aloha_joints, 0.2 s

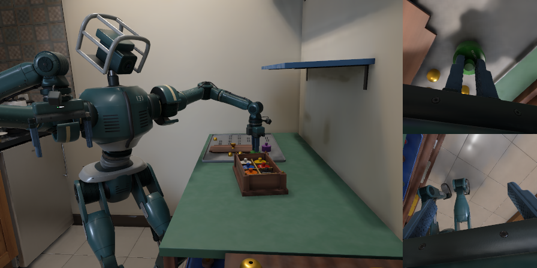R joints 115 62 -86 114 -68 109 -125, 372 -272 270, 0 0 -100, 0 -100 0, 110. L joints 70 114 -88 98 96 -73 -129, 216 624 49, -1 0 -100, 93 -37 -1, 18. Torso joints 311. Base. Camera 1141 -403 443, -78 58 -22, 60 79 -5
[1.215, 1.988, -1.530, 1.705, 1.671, -1.280, -2.249, 0.17, 2.002, 1.087, -1.498, 1.983, -1.189, 1.897, -2.173, 1.00, 0.311, 0.000, 0.000, 0.000]

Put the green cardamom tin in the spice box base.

[1.215, 1.988, -1.531, 1.705, 1.671, -1.279, -2.248, 0.09, 2.002, 1.087, -1.498, 1.983, -1.189, 1.897, -2.173, 1.00, 0.311, 0.000, 0.000, 0.000]
